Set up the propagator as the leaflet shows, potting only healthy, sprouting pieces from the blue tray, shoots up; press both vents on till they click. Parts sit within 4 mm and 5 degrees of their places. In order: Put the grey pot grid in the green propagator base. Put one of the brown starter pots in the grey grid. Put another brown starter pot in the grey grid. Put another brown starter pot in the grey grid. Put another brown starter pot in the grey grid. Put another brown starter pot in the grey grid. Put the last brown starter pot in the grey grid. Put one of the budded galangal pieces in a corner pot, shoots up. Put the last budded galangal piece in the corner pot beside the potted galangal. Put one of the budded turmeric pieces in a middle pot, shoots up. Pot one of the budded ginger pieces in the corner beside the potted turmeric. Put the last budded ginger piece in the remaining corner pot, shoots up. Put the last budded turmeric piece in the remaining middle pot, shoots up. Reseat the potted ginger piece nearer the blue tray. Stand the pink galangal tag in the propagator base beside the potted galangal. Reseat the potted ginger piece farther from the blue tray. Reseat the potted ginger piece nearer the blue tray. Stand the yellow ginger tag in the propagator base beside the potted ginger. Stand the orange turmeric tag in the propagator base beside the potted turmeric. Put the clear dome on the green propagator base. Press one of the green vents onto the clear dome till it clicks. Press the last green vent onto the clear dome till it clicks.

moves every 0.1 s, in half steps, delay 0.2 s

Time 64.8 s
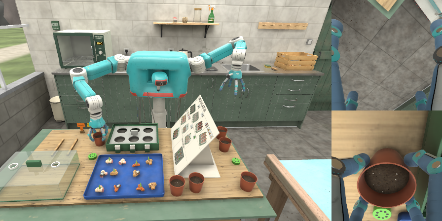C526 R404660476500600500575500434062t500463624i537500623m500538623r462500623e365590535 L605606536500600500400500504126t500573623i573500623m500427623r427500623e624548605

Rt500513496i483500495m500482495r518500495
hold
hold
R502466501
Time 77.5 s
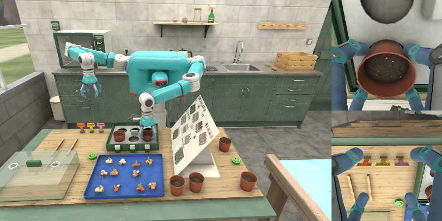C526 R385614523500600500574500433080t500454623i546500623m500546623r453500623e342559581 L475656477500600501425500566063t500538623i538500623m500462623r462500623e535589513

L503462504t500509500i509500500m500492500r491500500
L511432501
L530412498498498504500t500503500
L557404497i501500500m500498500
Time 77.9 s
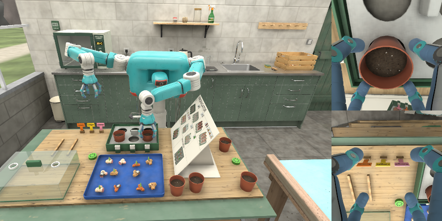C526 R385614523500600500574500433080t500454623i546500623m500546623r453500623e342559581 L475649477500600500425500566079t500547623i546500623m500454623r454500623e537584512

L578408495500496504500
L588418493499496506500
L595424493499496506500
L600426493500496504500
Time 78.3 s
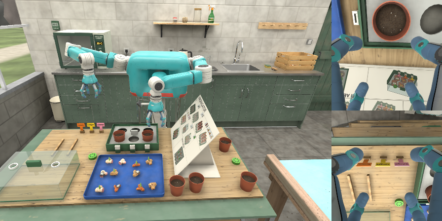C526 R385614523500600500574500433080t500454623i546500623m500546623r453500623e342559581 L491629475496600498423498564081t500547623i548500623m500453623r453500623e556573510

L600428493500496504500
L600430493500498504500
L601432491500496504500
L602434492500496504500
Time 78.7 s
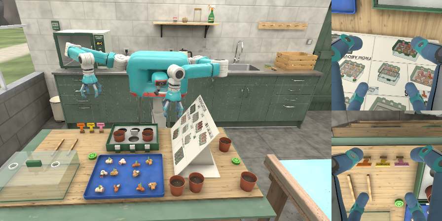C526 R385614523500600500574500433080t500454623i546500623m500546623r453500623e342559581 L513614474492600497422495562081t500547623i548500623m500453623r453500623e577566515

L604438493502496505500e570472538
L608446490500496504500
L612458491499496506500
L617470491
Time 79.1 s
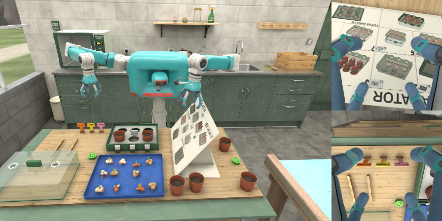C526 R385614523500600500574500433080t500454623i546500623m500546623r453500623e342559581 L536601471488599497420492560081t500547623i548500623m500453623r453500623e593560523

L618488492500498504500
L618506492499496506500
L615528490499496506500
L608546490500496504500
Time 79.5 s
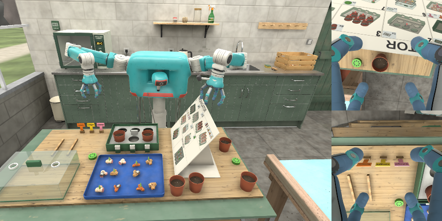C526 R385614523500600500574500433080t500454623i546500623m500546623r453500623e342559581 L562598469483599496419489558081t500547623i548500623m500453623r453500623e606561532

L585574494500496504500
L558596498500496504500
L537608499500496504500e522538519
L522614501497496505500
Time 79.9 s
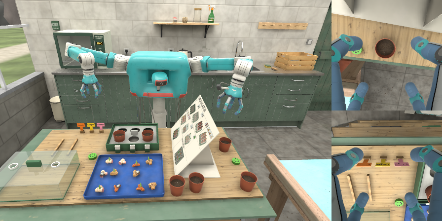C526 R385614523500600500574500433080t500454623i546500623m500546623r453500623e342559581 L581614468479598496418485555081t500547623i548500623m500453623r453500623e614569538

L511610501498498504500
L506600501
L502578501
L501552503499500502500
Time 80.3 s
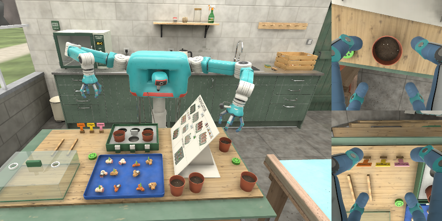C526 R385614523500600500574500433080t500454623i546500623m500546623r453500623e342559581 L584639467477597495418484554081t500547623i548500623m500453623r453500623e616578539

L501524503
hold
hold
hold
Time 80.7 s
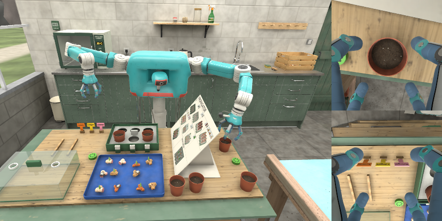C526 R385614523500600500574500433080t500454623i546500623m500546623r453500623e342559581 L584646467476597494418483554081t500547623i548500623m500453623r453500623e616582539

hold
L499528502501498498500t500495500i495500500m500505500r505500500
L496558503
R500498500 L496564503t500495500i495500500m500505500r505500500
L497548501t500495500i495500500m500505500r505500500
L497526501t500495500i495500500m500505500r505500500
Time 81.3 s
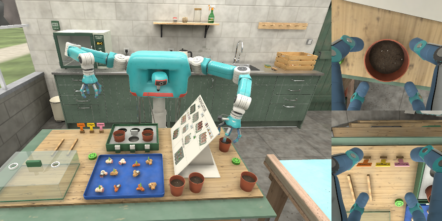C526 R385614523500600500574500433080t500454623i546500623m500546623r453500623e342559581 L584654467477597495417483553074t500543623i544500623m500456623r456500623e615587538

L501506503t500495500i495500500m500505500r505500500
L501498503t500495500i495500500m500505500r505500500
Lt500495500i495500500m500505500r505500500
Lt500499500i495500500m500505500r505500500
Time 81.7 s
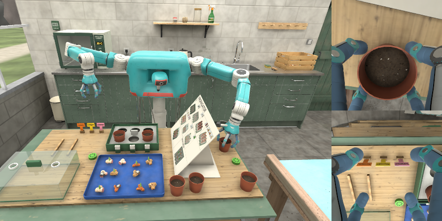C526 R385614523500600500574500433080t500454623i546500623m500546623r453500623e342559581 L584660467477597495417483553063t500538623i539500623m500461623r461500623e614589538

Lt500497499i497500499m500504499r503500499
Lt500493498i490500498m500510498r510500498
Lt500488497i484500496m500516496r516500496
Lt500487496i482500495m500518495r518500495
hold
Lt500488497
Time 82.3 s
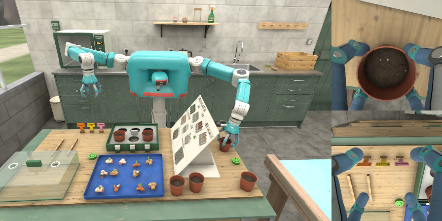C526 R385614523500600500574500433080t500454623i546500623m500546623r453500623e342559581 L584660467477597495417483553058t500536623i536500623m500464623r464500623e614589538

hold
L499490502
L500462500
L500428500
L499398502
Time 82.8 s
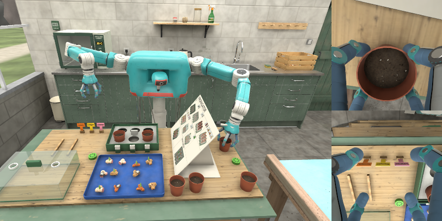C526 R385614523500600500574500433080t500454623i546500623m500546623r453500623e342559581 L584657467477597494417484553058t500536623i536500623m500464623r464500623e614587538

L499380502
L499372502e500442500
L498370499502502501500e496444500
L497370501502504501500e492452498
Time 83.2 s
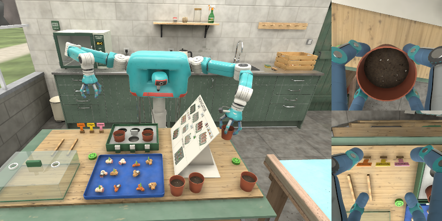C526 R385614523500600500574500433080t500454623i546500623m500546623r453500623e342559581 L583632467477597494417484553058t500536623i536500623m500464623r464500623e616576539

L497374501500504500500e489452496
L495374502
L487374502500502500500
L464388503500504500500
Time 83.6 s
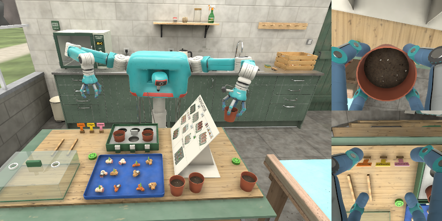C526 R385614523500600500574500433080t500454623i546500623m500546623r453500623e342559581 L583604467477597495418483555058t500536623i536500623m500464623r464500623e614565539

L439408503
L408442507501502498500
L386472509500504500500
L376490510500504500500
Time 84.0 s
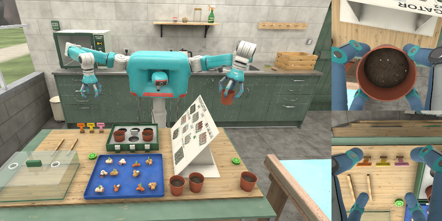C526 R385614523499600500574500433080t500454623i546500623m500546623r453500623e342559581 L570585468477597496420483557058t500536623i536500623m500464623r464500623e606557534

L374498509500504500500e452490467
L373508511
L378516511499502502500
L382530511499504502500
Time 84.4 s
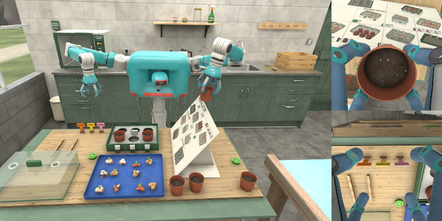C526 R385614523500600500574500433080t500454623i546500623m500546623r453500623e342559581 L542585470477597497421483559058t500536623i536500623m500464623r464500623e596556526

L383540509
L386550509500502500500
L391558509500504500500
L397566510
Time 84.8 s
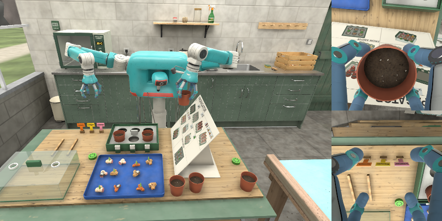C526 R385614523500600500574500433080t500454623i546500623m500546623r453500623e342559581 L516594471477597497423483561058t500536623i536500623m500464623r464500623e582559518

L401570510499502502500
L401574510499504502500
L399576509i483501495r517501495
L402574508500502500500i483501495r517501495
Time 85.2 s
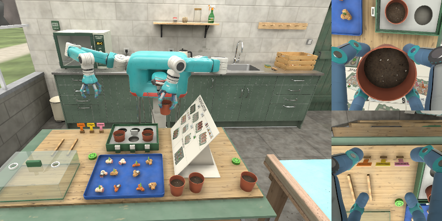C526 R385614523499600500574500433080t500454623i546500623m500546623r453500623e342559581 L493610473476597498424483563058t500536623i536500623m500464623r464500623e567566512

L404574509500504500500i483501495r517501495
L401574510i483501495r517501495
L402574508497504501500i483501495r517501495
L411572509i484501495r517501495
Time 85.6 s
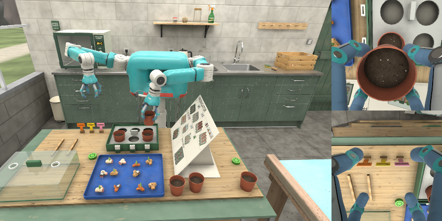C526 R385614523499600500574500433080t500454623i546500623m500546623r453500623e342559581 L471628474477597499426483564058t500536623i536500623m500464623r464500623e546575511

L423572508i484502495r517502495
L451560505499502502500i484502496r517502495
L480544503i483502496r517502495
L497524501i483502496r517502495
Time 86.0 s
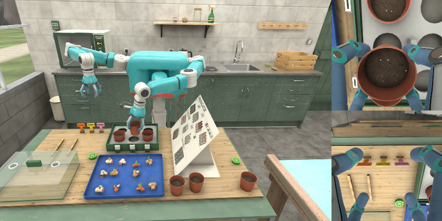C526 R385614523500600500574500433080t500454623i546500623m500546623r453500623e342559581 L455644476476597499427483566058t500536623i536500623m500464623r464500623e528585515

Li483502496r517502495
Li483502496r517502495
Li483502495r517502495
Li483502495r517502495
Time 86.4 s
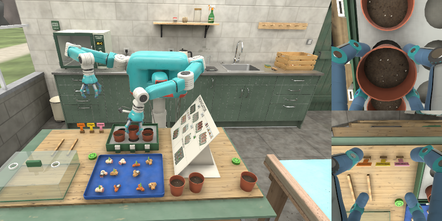C526 R385614523500600500574500433080t500454623i546500623m500546623r453500623e342559581 L455647475476597499427483566058t500536623i536500623m500464623r464500623e527587516

Li483502495r517502495
L499508502i483502496r517502495
L499528502501500498500i483502496r517502495
L501538503i483502496r517502495
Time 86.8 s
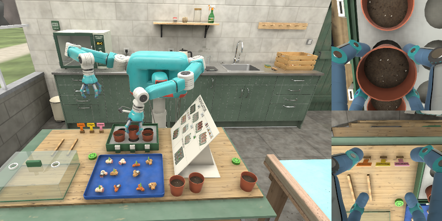C526 R385614523500600500574500433080t500454623i546500623m500546623r453500623e342559581 L455648475476597499427483566058t500536623i536500623m500464623r464500623e527587516

L501536503i483502495r517502495
L500522500i483502495r517502495
L500508500i483502495r517502495
Li483502495r517502495
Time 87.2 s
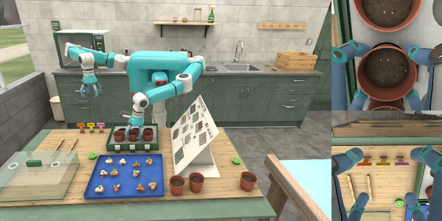C526 R385614523500600500574500433080t500454623i546500623m500546623r453500623e342559581 L455656475477597499427483566058t500536623i536500623m500464623r464500623e525592517

Li483502496r517502495
Li483502496r517502495
L501498503t500494499i491501498m500509498r509501498
Lt500499500i499500500m500501500r501500500
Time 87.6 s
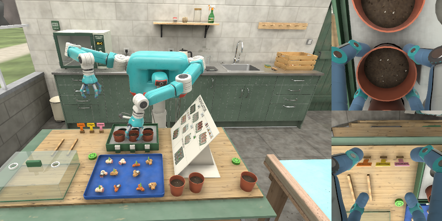C526 R385614523500600500574500433080t500454623i546500623m500546623r453500623e342559581 L455656475477597499427483566058t500536623i536500623m500464623r464500623e525592517

Lt500501500i501500500m500499500r499500500
Lt500503500i503500500m500497500r497500500
Lt500504500i503500500m500496500r496500500
Lt500508500i508500500m500492500r492500500
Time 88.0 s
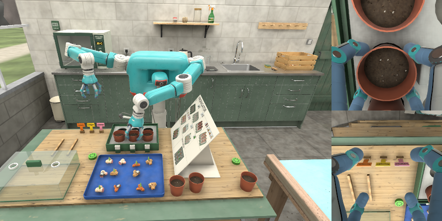C526 R385614523500600500574500433080t500454623i546500623m500546623r453500623e342559581 L455656475477597499427483566062t500538623i538500623m500462623r462500623e525592517

Lt500510500i510500500m500490500r490500500
L499496502
L502478501501500498500
L506446501500500496500
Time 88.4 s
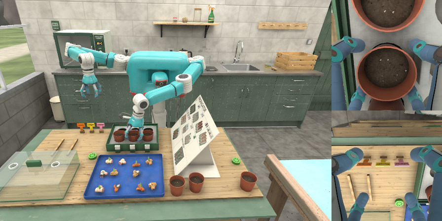C526 R385614523500600500574500433080t500454623i546500623m500546623r453500623e342559581 L455656475477597499427483566080t500547623i547500623m500453623r453500623e525592517

L532430504499500493500
L573432508500500488500
L605452512501500485500
L619474512501500482500
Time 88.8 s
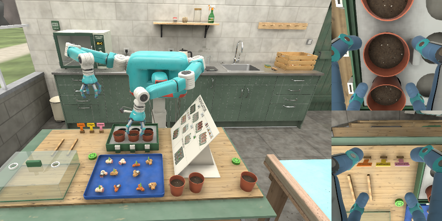C526 R385614523500600500574500433080t500454623i546500623m500546623r453500623e342559581 L462644476482598499426487566084t500549623i549500623m500452623r452500623e534583513

L620488513502500480500
Re501500498 L616494513502500483500e589474496
L598496512503500486500
L570496509501500489500
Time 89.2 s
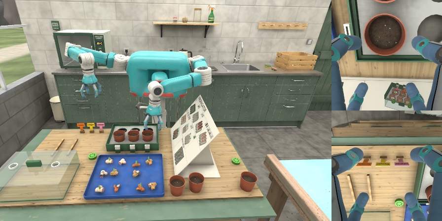C526 R385614523500600500574500433080t500454623i546500623m500546623r453500623e342559581 L488640479495600499425497566084t500549623i549500623m500451623r452500623e555577510

L542496507501500494500
L516496504
L504498502501500498500
hold
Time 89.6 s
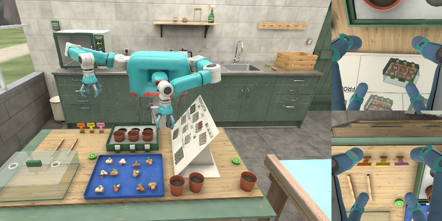C526 R385614523500600500574500433080t500454623i546500623m500546623r453500623e342559581 L499640480500600500425500566084t500549623i549500623m500451623r452500623e563575511

hold
B499500496
B496500486
B491500469
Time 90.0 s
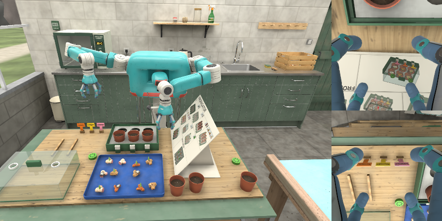C526 R385614523500600500574500433080t500454623i546500623m500546623r453500623e342559581 L499640480501600500425500566084t500549623i549500623m500451623r452500623e563575511

R498496508 B487500454
L496494507 B484498443
R501498503 B482497433
R500498500 B481496423
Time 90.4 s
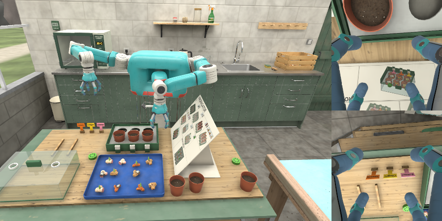C526 R379613540499600500567500425080t500454623i546500623m500546623r453500623e342559602 L487640485501600500433500574084t500549623i549500623m500451623r452500623e554575508

R498498504 B481495419
B481493418
L500498500 B483491421
B487490428
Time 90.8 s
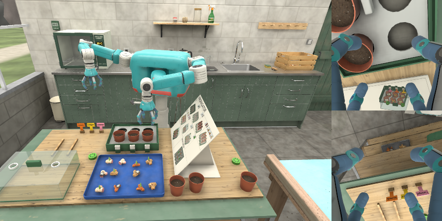C526 R372614568499600500553500415080t500454623i546500623m500546623r453500623e348559635 L470640494501600500446500584084t500549623i549500623m500451623r452500623e540575506

B492488440
L500498500 B497487460
R502498496 L503498499 B501485475
R500498496 B502485479
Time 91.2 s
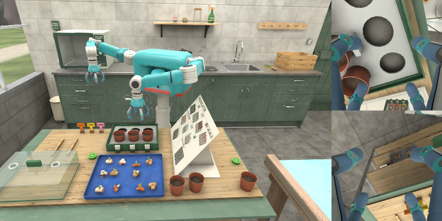C526 R370614588499600500541500409080t500454623i546500623m500546623r453500623e354559658 L457640502501600500458500591084t500549623i549500623m500451623r452500623e527575504

B503484475
B503484463
B503482457
B503481447
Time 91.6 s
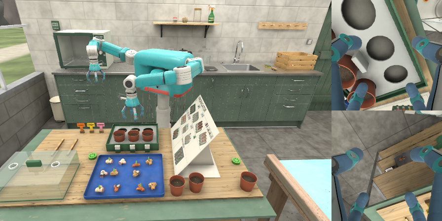C526 R368613598499600500533500405080t500454623i546500623m500546623r453500623e359559669 L447640505501600500467500594084t500549623i549500623m500451623r452500623e518575501

B503480438
R501498503 L499498502 B503478435
B503475434
B502473434
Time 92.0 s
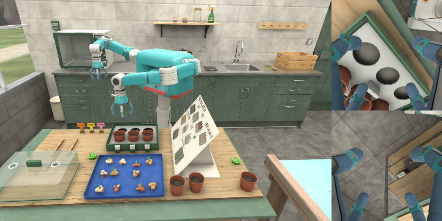C526 R368614620499600500514500401080t500454623i546500623m500546623r453500623e373559693 L427640514501600500486500599084t500549623i549500623m500451623r452500623e495575496

B502471436
B502468439
B503466447
B502463460
